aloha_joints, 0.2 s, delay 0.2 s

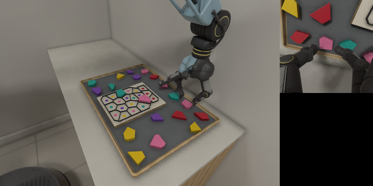R joints 18 66 20 64 -23 53 -104, 909 -124 67, 1 0 -100, -31 95 0, 41, tips 0 -33 176, 30 125 157, 0 31 178, -30 125 157. Torso joints 581. Camera 509 -448 444, 37 70 -62, 89 -45 2
[0.322, 1.154, 0.351, 1.117, -0.401, 0.928, -1.816, 0.27, 0.000, -0.033, 0.176, 0.030, 0.125, 0.157, 0.000, 0.031, 0.178, -0.030, 0.125, 0.157, 0.581]

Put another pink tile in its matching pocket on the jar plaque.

[0.314, 1.188, 0.347, 1.103, -0.409, 0.909, -1.822, 0.18, 0.000, -0.026, 0.176, 0.030, 0.125, 0.157, 0.000, 0.023, 0.178, -0.030, 0.125, 0.156, 0.581]
